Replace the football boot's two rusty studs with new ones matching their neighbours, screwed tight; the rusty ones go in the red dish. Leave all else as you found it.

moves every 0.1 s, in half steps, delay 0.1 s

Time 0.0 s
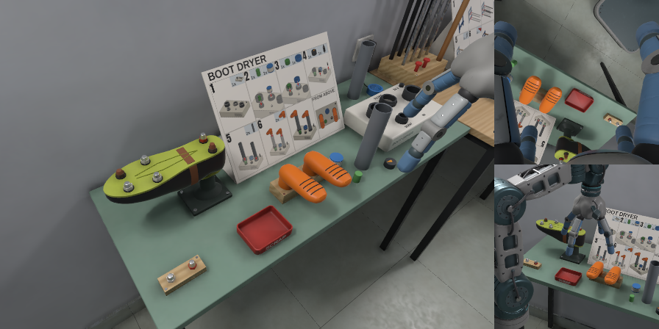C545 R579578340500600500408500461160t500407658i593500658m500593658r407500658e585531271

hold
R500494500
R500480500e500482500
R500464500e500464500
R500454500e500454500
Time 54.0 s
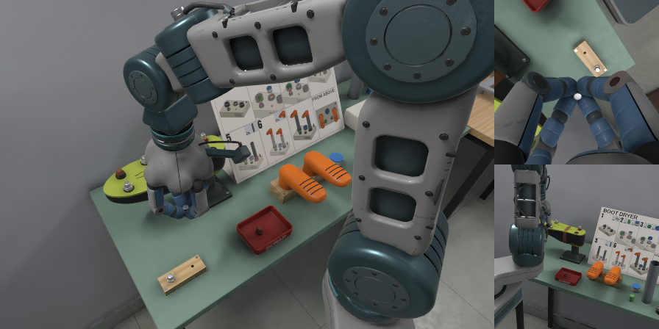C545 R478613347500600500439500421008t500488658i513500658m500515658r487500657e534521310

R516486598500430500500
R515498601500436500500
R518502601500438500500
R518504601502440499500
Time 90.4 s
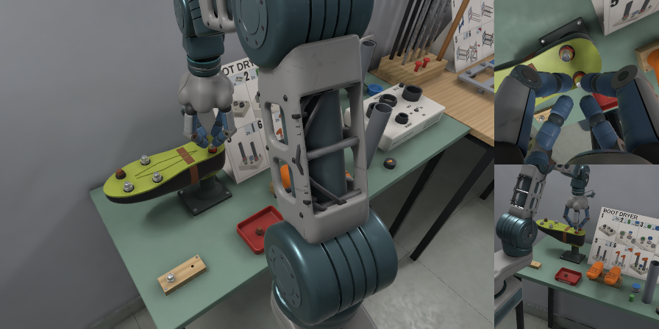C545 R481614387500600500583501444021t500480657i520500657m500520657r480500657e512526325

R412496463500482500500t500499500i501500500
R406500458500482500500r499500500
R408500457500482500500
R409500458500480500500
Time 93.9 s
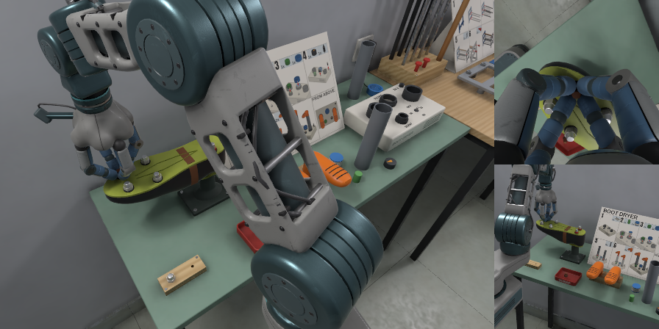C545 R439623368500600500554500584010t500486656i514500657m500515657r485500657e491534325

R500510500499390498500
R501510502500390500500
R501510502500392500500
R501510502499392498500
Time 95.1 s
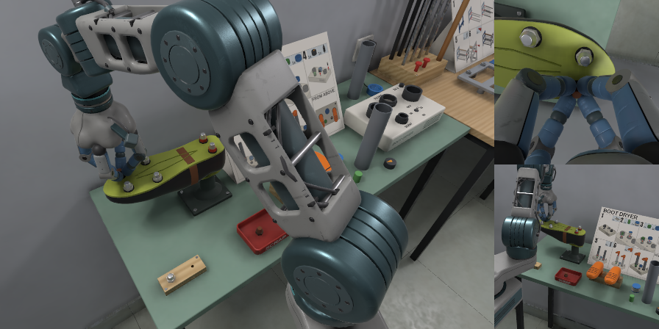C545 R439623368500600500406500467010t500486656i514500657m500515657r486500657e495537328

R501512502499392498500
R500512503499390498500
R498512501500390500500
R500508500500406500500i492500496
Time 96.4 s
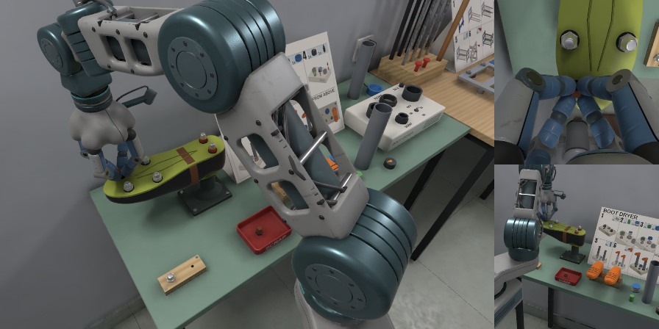C545 R439622368500600500484500401011t500485656i515500657m500515657r485500657e496538328

R500500500500560500500
R500500500500590500500i503500500m500503500r498500500
R500500500500606500500t500499501r498500500e499498498
R500498500500610500500t500498501i502500500
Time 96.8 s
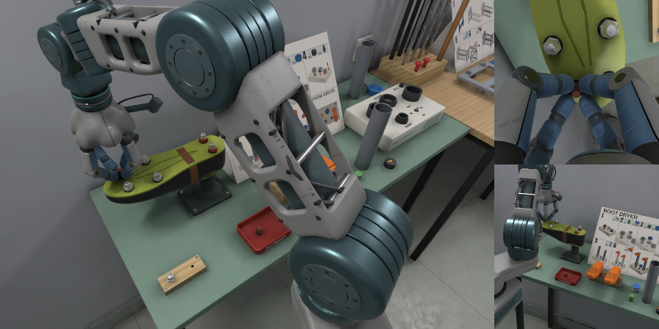C545 R439622368500600500432500426017t500482656i518500657m500518657r482500657e496538328

R501500502500612500500
R500500500500612500500i501500501m500501501
R499500498500610500500
R500500500500610500500
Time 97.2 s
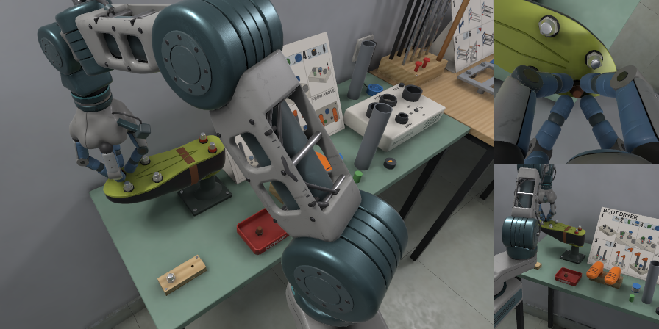C545 R439622368500600500400500499020t500481657i519500658m500520658r481500657e495536327

R500500500500610500500
R500500500500610500500
R500500500500610500500e498500501
R500500500500610500500
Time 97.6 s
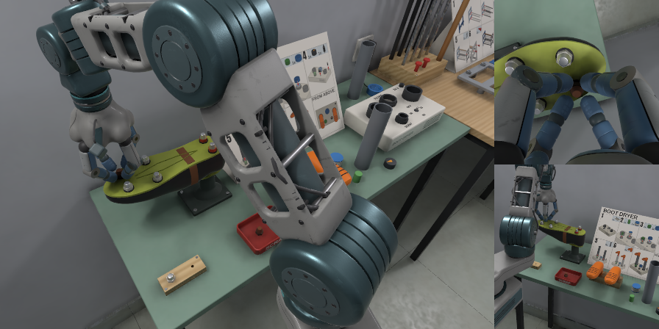C545 R439622368500600500430500571020t500481657i519500658m500520658r481500657e494535326

R501500502500612500500
R500500500498612501500
R500500500500610500500
R501500502500610500500
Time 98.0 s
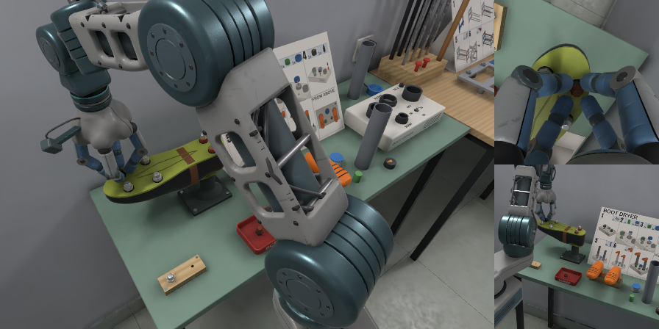C545 R439622368500600500494500600020t500481657i519500658m500520658r481500657e492534325

R500500500500610500500
R499500498500610500500
R502500499500610500500
R500500500500610500500
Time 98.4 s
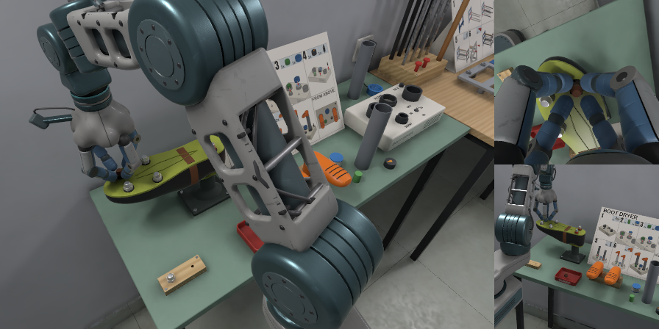C545 R439622368500600500568500574020t500481657i519500658m500520658r481500657e491533324

R500500500502610499500
R500500500502610499500
R500500500500612500500
R500500500500604500500e498498497
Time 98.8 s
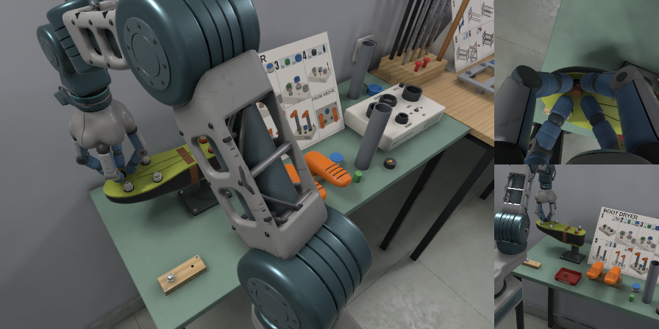C545 R439622368500600500600500502020t500481657i519500658m500520658r481500657e489533322

R500500500500566500500
hold
hold
hold
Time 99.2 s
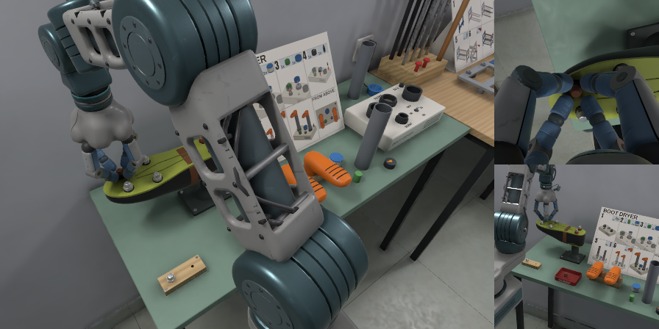C545 R439622368500600500593500463020t500481657i519500658m500520658r481500657e489533322

hold
R500498500500496500500t500504501i494500500m500494500r504500501
R500498500500492500500
R500498500500486500500t500505500i494500499m500494499r504500500
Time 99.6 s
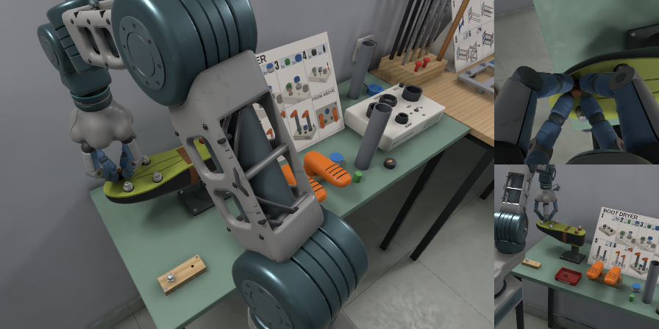C545 R439622368500600500594500467012t500484658i516500658m500515658r484500658e489532322

R500500500500474500500t500506499i499500499m500494499r506500499
R500500500500440500500t500506499m500494499r506500499
R500500500500406500500t500502499i497500499m500498499r502500499
R501502502500390500500t500504497i492500496m500492495r506500496
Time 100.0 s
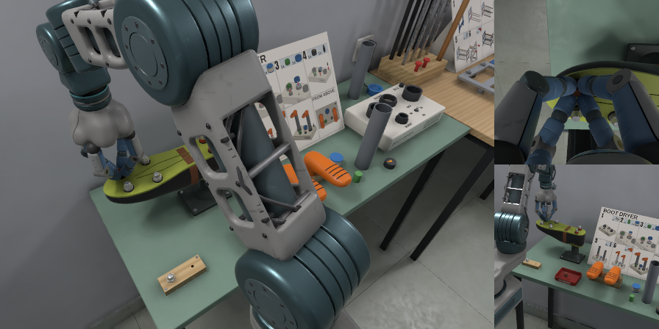C545 R439622368500600500600500507008t500487658i515500657m500514658r487500658e489533323

R501502502500386500500t500505497i491500497m500491495r507500496
R500500500500386500500i493500497
R500500500500386500500m500492496r506500497
R500500500500386500500
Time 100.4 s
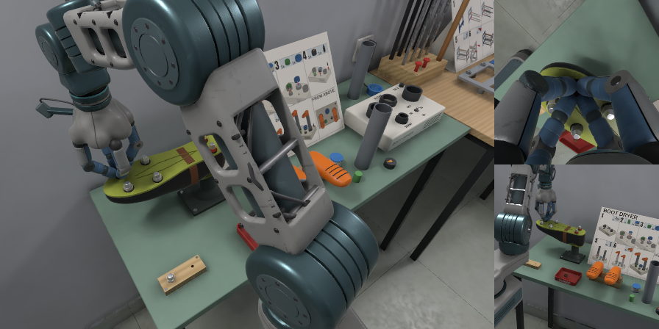C545 R439622368500600500554499584007t500487657i513500657m500513657r487500657e491533324

R500500500498386501500
R500502500498386501500
R500502500500386500500e510510510
R500500500500386500500
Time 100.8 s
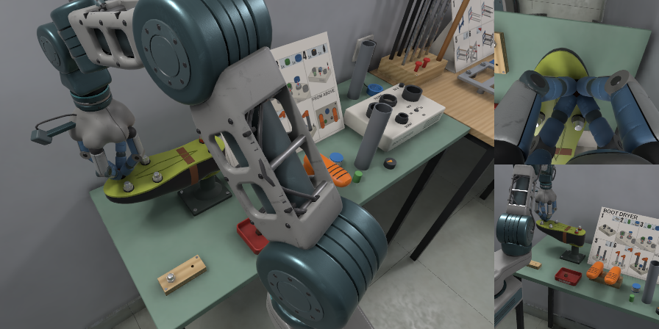C545 R439622368500600500484500599007t500487657i513500657m500513657r487500657e493534325

R500500500500386500500
R500502500500386500500
R500502500500386500500
R500502500500386500500
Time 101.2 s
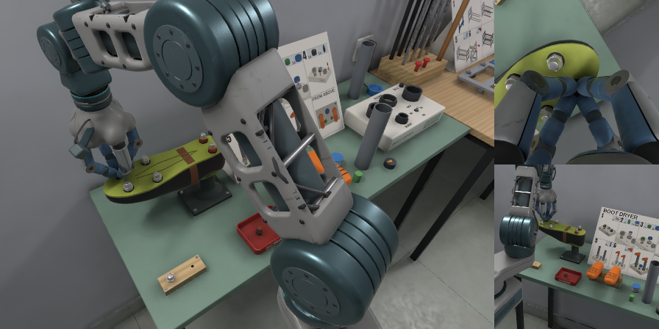C545 R439622368500600500416500554007t500487657i513500657m500513657r487500657e494536327

R500502500500386500500
R500502500500386500500
R500502500502386499500
R500502500502386499500
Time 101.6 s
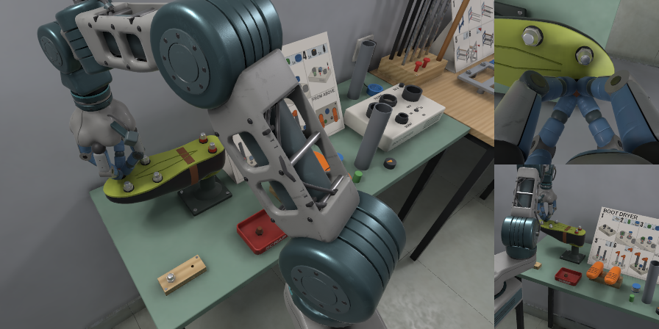C545 R439622368500600500403500474007t500487657i513500657m500513657r487500657e495537327

R500502500500386500500
R500502500499386498500
R500502500500384500500
R500502500500386500500e508510504
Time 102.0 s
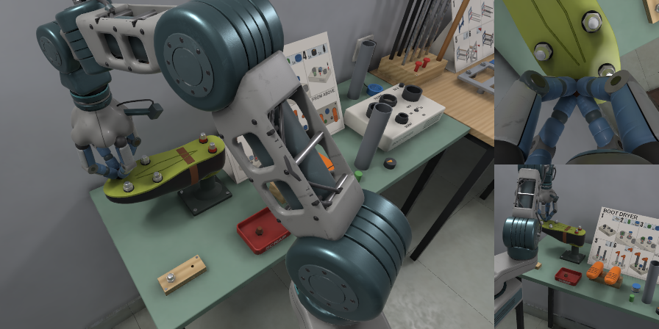C545 R439622368500600500464500407007t500487657i513500657m500513657r487500657e496538328

R500502500500386500500
R500502500500386500500
R500502500500394500500
R500502500500432500500
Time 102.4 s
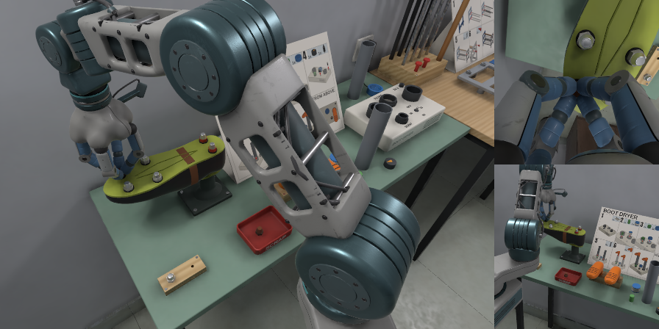C545 R439622368500600500534500406007t500487657i513500657m500513657r487500657e497540329

R500502500500474500500
hold
Ri493501497m499492496r505501498
Ri493501497m499492496r505501498
R500502500500502500500t500502499i497500499m499496498r503500499
R500502500500506500500t500501500i501500500m500500499r500500499
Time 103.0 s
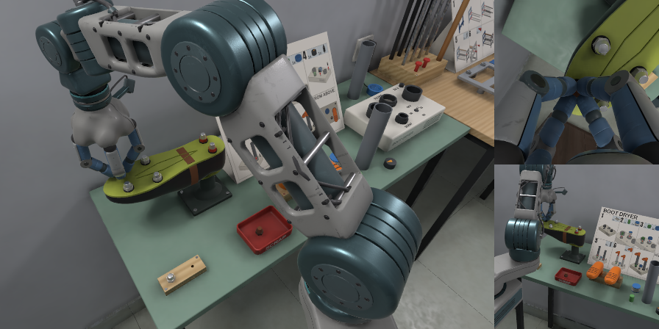C545 R439622368500600500544500410007t500487657i513500657m500513657r487500657e497540329

R500502500500512500500t500498500i502500500m500502500r498500500
R500502500500520500500t500496500i504500500m500504500r496500500
R500500500500544500500t500494500i506500500m500505500r494500500
R500500500500580500500t500494500i506500500m500505500r494500500
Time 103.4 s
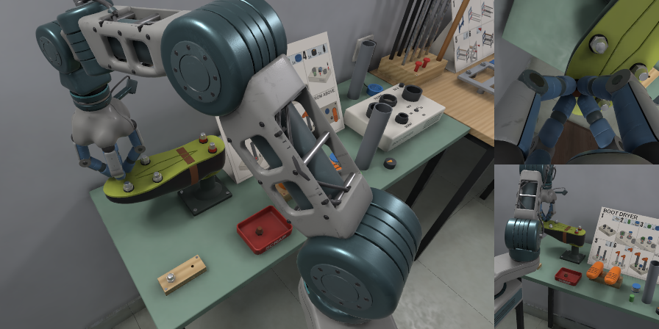C545 R439622368500600500534500406013t500484658i516500657m500516657r484500657e497539329

R500500500500604500500t500497500i503500500m500503500r497500500
R500500500500614500500
R500500500500614500500e499496498
R500500500500614500500
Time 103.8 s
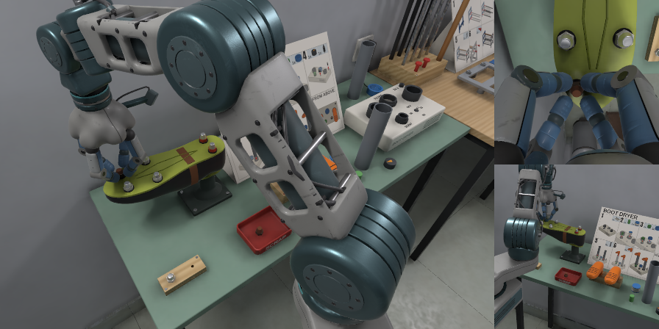C545 R439622368500600500451500413021t500480658i520500657m500520657r480500657e496538328

R500498500500614500500
R500500500500614500500
R500500500500614500500
R500500500500614500500
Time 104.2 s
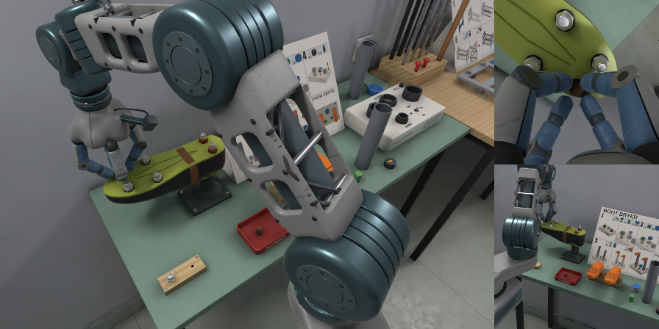C545 R439622368500600500403500477021t500480658i520500657m500520657r480500657e495536327

R500500500500614500500e497500500
R500500500500614500500
R503500500500614500500
R500500500498614501500
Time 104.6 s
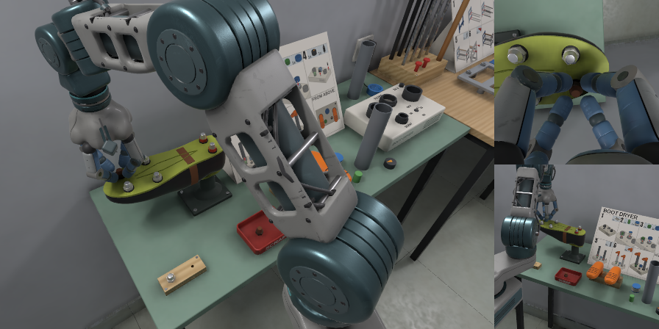C545 R439622369500600501413500548021t500480658i520500657m500520657r480500657e494536327

R499500498498614501500
R501500502500614500500
R501498502500614500500
R500498500500614500500
